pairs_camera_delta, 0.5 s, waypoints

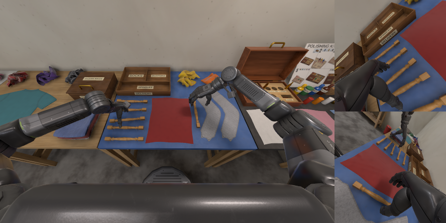R 191 -45 669, 0 58 82, -100 -1 0, 74, tips 15 2 124, 21 90 125, 4 91 125, -12 91 122, -28 96 106. L -251 34 639, 0 72 69, -1 69 -72, 96, tips 15 12 123, 21 -106 124, 4 -106 125, -13 -107 122, -28 -104 102. Base. Head 0 54. Camera 623, 0 -58 -82

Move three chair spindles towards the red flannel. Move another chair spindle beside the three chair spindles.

R: position x=+0 y=+12 z=+16 rotation rx=+0.1 ry=+0.0 rz=+0.0 grip=-27 thumb thumb_x=+0 thumb_y=+19 thumb_z=-1 index index_x=+0 index_y=-15 index_z=-1 middle middle_x=+0 middle_y=-13 middle_z=-1 ring ring_x=+0 ring_y=-16 ring_z=+0 little little_x=+1 little_y=-19 little_z=+3 | L: position x=+0 y=+23 z=+29 | base forward=+0 left=+0 turn_left=+0.0
